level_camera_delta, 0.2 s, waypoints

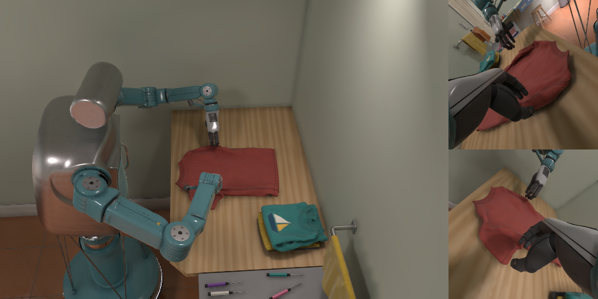R -20 1379 1129, 0 100 0, 24 0 97, 38, tips 15 20 124, 21 73 125, 4 73 125. L -33 1391 1449, 0 100 0, -25 0 97, 28, tips 16 -27 124, 21 -69 125, 4 -71 125. Base. Camera 2220, 1 71 71, 100 -2 0

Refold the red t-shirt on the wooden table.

R499514498500491500499t500500500i500499500m500500500 L497513499501503500497t499499500i500501500m500500500 B500500500
